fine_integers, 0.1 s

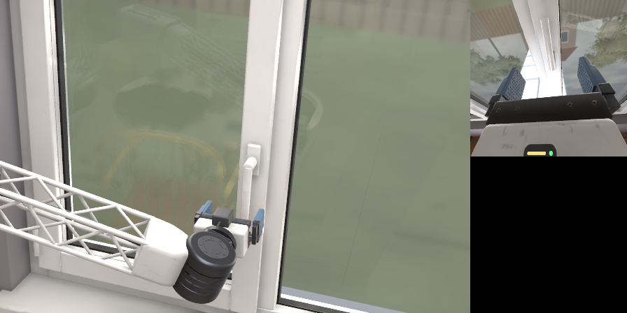R 915 428 1355, 0 100 0, -100 0 -3, 94. Camera 1208 -717 2041, -23 88 -43, 96 28 6
91475,42796,135540,-12273,11864,11818,9400

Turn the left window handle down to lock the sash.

done
